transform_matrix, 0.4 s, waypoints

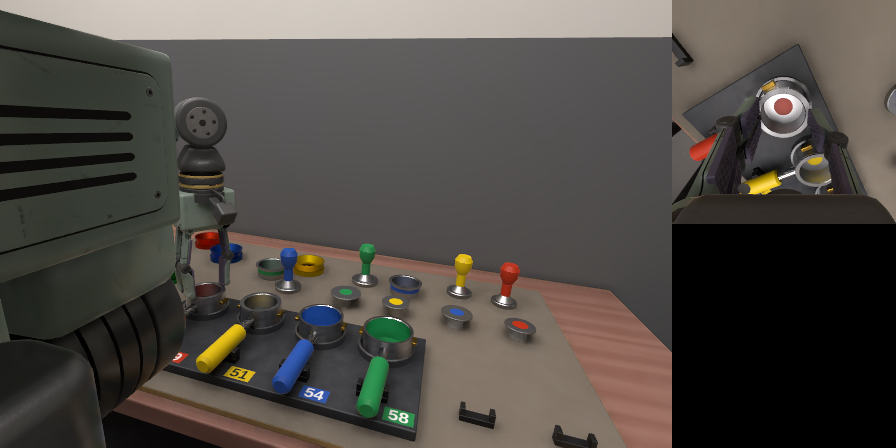R 535 125 79, 0 0 -100, 88 -48 0, 51. Base. Camera 77 -225 336, 92 27 -27, 30 -95 6
matrix: 0.479 0.878 0.001 0.535 0.878 -0.479 0.002 0.125 0.003 0.000 -1.000 0.079; gripper: 0.051
base: 0.000 0.000 0.000

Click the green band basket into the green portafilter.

matrix: 0.251 0.968 0.003 0.680 0.968 -0.251 0.000 0.111 0.001 0.003 -1.000 0.092; gripper: 0.080
